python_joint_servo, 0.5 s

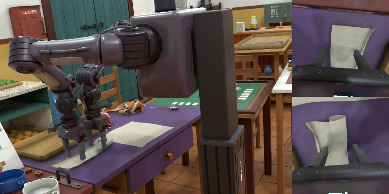R joints 95 6 -121 95 -60 3 97, 413 6 835, 0 0 -100, -99 15 0, 64. L joints 95 29 -121 103 -61 -2 63, 435 124 835, 0 0 -100, 99 -15 0, 72. Torso joints 745. Base. Camera -419 1076 1341, 46 -85 -24, -89 -45 -11
right.servo_j([1.665, 0.102, -2.106, 1.655, -1.041, 0.046, 1.690])
right.gripper.move(0.064)
left.servo_j([1.664, 0.509, -2.119, 1.796, -1.058, -0.035, 1.107])
left.gripper.move(0.072)
torso.move(0.745)
base.move(0.000, 0.000, 0.000)

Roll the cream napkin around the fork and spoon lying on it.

right.servo_j([1.625, 0.090, -2.130, 1.621, -1.015, 0.021, 1.673])
left.servo_j([1.622, 0.495, -2.135, 1.762, -1.025, -0.059, 1.087])
